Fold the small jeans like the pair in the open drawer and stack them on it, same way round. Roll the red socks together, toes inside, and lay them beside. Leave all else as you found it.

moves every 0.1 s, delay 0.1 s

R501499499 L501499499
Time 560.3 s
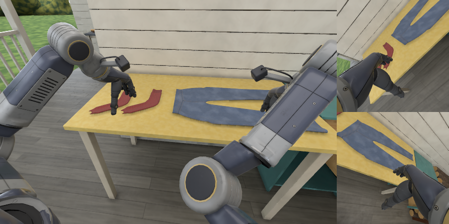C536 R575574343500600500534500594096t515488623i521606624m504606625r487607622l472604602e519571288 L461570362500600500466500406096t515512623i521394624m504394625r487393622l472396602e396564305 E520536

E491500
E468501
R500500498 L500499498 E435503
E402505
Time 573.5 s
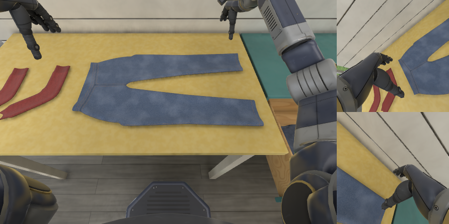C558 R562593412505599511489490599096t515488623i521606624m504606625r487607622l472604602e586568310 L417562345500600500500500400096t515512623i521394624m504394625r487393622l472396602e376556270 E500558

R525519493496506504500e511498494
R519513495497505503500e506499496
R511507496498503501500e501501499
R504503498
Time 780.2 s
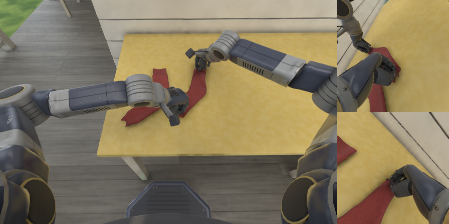C558 R534624384500600503485497599000t518551618i526559624m505557623r488557621l473559609e597565304 L507624327503600502422504438000t517451618i521439625m504443623r487442622l473440609e407581303 E500558

R500503496t503523486i491481492m500492497r500497500l500497500 L501501501t500495498i500510497m500502500r500502500
R500503496i490483493 L501501501t502486494i500513496m500504499r500502500l500502500
Ri493481492m501490496 L502501501t503483490i499513495m500506498r500502500
Rt507520487i499478490r500499500l500499500 L502501501t504476486i499517493m501507497r500502500l500502500
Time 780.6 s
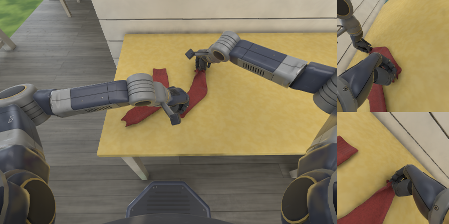C558 R534624383500600503485497599000t513555617i523558625m503560625r488554621l472556609e597565303 L508624328503600502422504438000t515450619i521444624m504446623r487445622l473443609e408581304 E500558

R501504498m501487495r500499500l500499500 L502502501t505477486i499518492m501507497r500502500l500502500
L502502501t505477485i498519491
Ri499478490 Lt504477486i494515493m500509497r500502500l500502500
R501503499i501477490r500499500 Lt504485491i496509496l500502500
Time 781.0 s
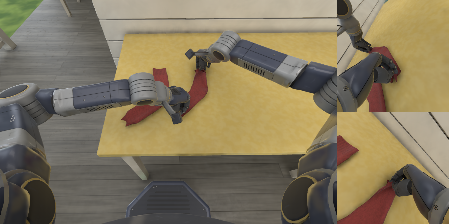C558 R534624383500600503485497599000t510555616i519558625m502560625r488554621l472555609e598565303 L509625328503600502422504438000t515440614i523453620m504449622r487447622l473445609e408581305 E500558

Rl500499500 L500501500t505486491i497511495r500501500
R500500500500500500500t508521487 L500500500t500520511i497492505m500497504r500504500l500504500
L500499499t499521513i498492506m500498504r500505500l500505500
R500500499m503486494r500499500 Li498496504m500499504
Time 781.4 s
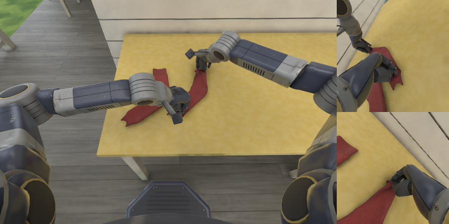C558 R534624383500600503485497599000t511555617i520557625m502560626r488553621l472555609e597565303 L509625328503600502422504438000t515437615i523452623m504452623r487450622l472448610e408581304 E500558

Rt509522486i500477489 Lt501516509i499501501m500502502
Rl500499500 Lt501515508i499504499
Ri499476489 Lt502511505i498506498m501502499
Lt504496497i497516493m501506496
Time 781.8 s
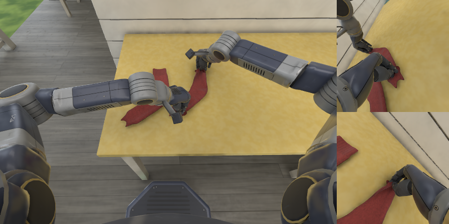C558 R534624383500600503485497599000t511555617i520558625m503560627r488552621l472554609e597565303 L509624328503600503422504438000t514439618i523448626m503453625r487453622l472451609e408581305 E500558

Lt506483487i496524488m502510494
Rm501484492r500499500 Lt506479484i494525487m502512493
Lt506481486i495520489m502509495
Lt507483488
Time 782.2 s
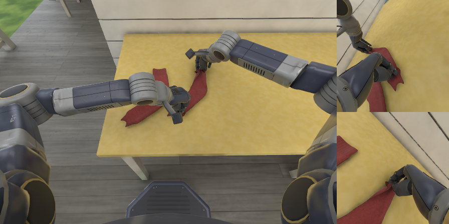C558 R534624383500600503485497599000t512555617i523553624m504561627r488551621l472554609e597565303 L509624328503600502422504438000t513435615i522455624m504457623r487453622l473451609e408581305 E500558

R499502499 Li497520489
hold
hold
Li497520489
hold
hold
hold
R500502499
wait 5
R498500499 L498500499
R497498499 L498497499
R496494498 L497493499
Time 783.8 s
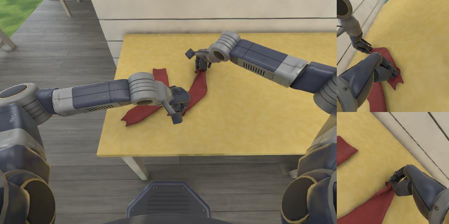C558 R534623383500600503485497599000t512555617i523553624m504561627r488551621l472554609e597565303 L509624328503600502422503438000t514435615i521454624m504457623r487453622l473451609e408581304 E500558

R495490497500499500500 L496489498500499500500
R495486497 L495486498
R494485498500499500500 L495485498500499500500
R493484498 L494484498
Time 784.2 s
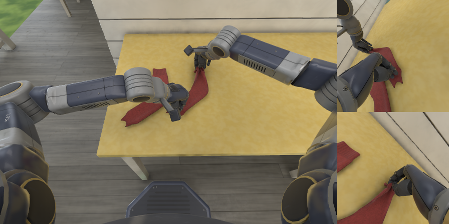C558 R532619382500600503484497599000t512555617i523553624m504561627r488551621l472554609e597563303 L507619327503600502422503437000t514435615i521454624m504457623r487453622l473451609e407579304 E500558

R493484497500499501500 L494484498500499500500t502510506i499502498m500495501r500496500l500497500
R494484497e497491503 L494484497t501512507i500501498l500496500
R495485497501499500500e497490503 L495484497500499500500t501510507i500502497
R494487497 L495487498t501506505i500505496m499497501
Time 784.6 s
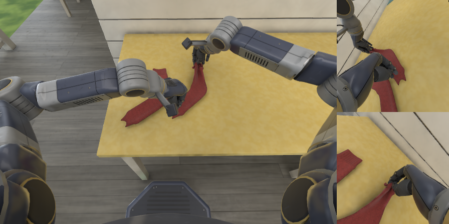C558 R529613381499600503483497599000t512555617i523553624m504561627r488551621l472554609e596560304 L504612327503600502423503436000t514435616i522453623m504456622r487450621l473448609e405576304 E500558

R495489498500499500500 L496489498500499500500t499513507i501501498m499495502
R497491499 L497491499t498523509i501495501m499493503
R498494499 L498494499t498522508i501495501
Lm499495502
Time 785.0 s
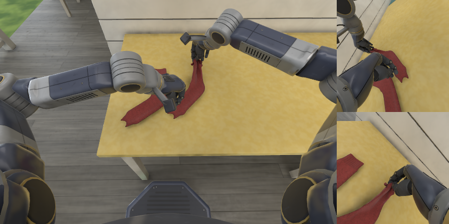C558 R528608381500600503482497598000t512555617i523553624m504561627r488551621l472554609e596558305 L503608326503600502424503435000t514439619i523452622m503453623r487449622l473447609e404573304 E500558

R499498499 Lt497517505i501498500
Lt497516505
L500499499i502498501
Lt497513505i502498501m499496502
L500500499i502500500
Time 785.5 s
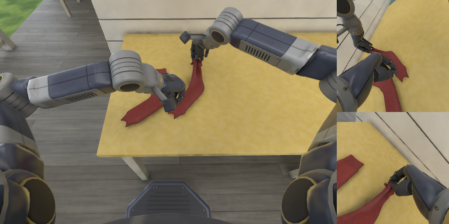C558 R527608381499600503482497598000t512555617i523553624m504561627r488551621l472554609e596557305 L503608326503600502424503435000t514442619i524453621m503454622r487449622l473447609e404573304 E500558

L502501501500498501500t496514505m499494502r500498500l500498500e502497503
L505502503500496501500t496518506i501496501m499492502r500496500l500496500e507496506
L506504505500496501500t496523506i502488502m499488502r500491500l500493500
L505505504500496500500t496519505i501490502m499491502r500495500l500495500
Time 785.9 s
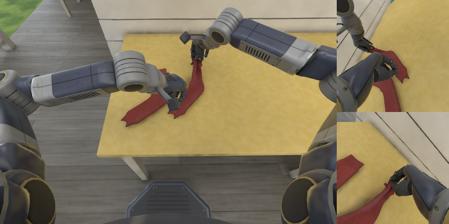C558 R527608381499600503482497598000t512555617i523553624m504561627r488551621l472554609e596557305 L504609328502600502426503432000t514447622i525451621m503451623r487446621l473444609e406572305 E500558

L505505504500496500500t496521504i501487501m500487502r500492500l500493500
L505505504500496500500t499508501i499496501m501495501r500498500l500497500
L505506503500496501500t501508499i498493501m501492500r500493500l500493500
L504507503500496501500t502503499i498499501m501498500r500498500l500497500
